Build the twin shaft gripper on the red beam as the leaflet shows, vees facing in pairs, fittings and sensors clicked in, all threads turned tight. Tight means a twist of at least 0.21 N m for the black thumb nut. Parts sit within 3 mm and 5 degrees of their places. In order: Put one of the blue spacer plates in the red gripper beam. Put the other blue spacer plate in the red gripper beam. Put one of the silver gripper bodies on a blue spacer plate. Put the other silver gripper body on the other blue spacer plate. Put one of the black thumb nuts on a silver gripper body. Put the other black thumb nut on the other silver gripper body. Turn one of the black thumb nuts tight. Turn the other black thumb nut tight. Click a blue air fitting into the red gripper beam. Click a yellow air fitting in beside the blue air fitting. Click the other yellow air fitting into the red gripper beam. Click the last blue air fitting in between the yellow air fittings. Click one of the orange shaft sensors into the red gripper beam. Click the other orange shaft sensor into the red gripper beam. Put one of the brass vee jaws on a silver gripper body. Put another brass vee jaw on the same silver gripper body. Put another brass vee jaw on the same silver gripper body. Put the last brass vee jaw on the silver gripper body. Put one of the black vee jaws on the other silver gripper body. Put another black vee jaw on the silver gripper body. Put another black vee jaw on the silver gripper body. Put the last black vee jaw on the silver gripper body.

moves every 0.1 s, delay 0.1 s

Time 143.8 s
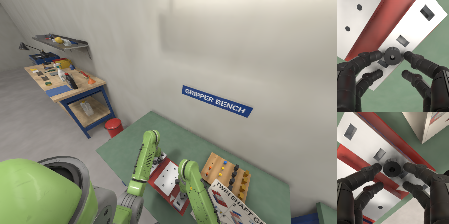C540 R518689300500600500538500408035t519475646i518525646m482525647r482475647e544641229 L472689344500600500405500469034t518525647i518475646m482475646r482524646e456644270

R505500492501444500500 L492499495500443500500
R507499493500443500500 L494499493500443500500
R507499495500447500500 L496499492500444500500
R505500497500467500500 L497500491500443500500
R502500498500488500500e501493498 L499500491500447500500e499504496
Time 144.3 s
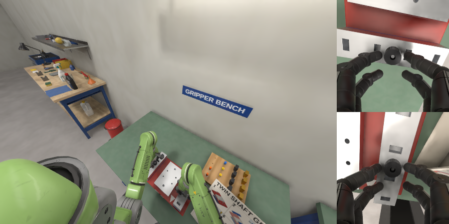C540 R521689297500600500597500474035t519475646i518525646m482525647r482475647e545639225 L468689341500600500482500402034t518525647i518475646m482475646r482524646e455647268

L500499494500467500500
hold
hold
L500500499
Rt500502500i500498500m500497500r500504500 Lt500496499i500502500m500502500r500498500
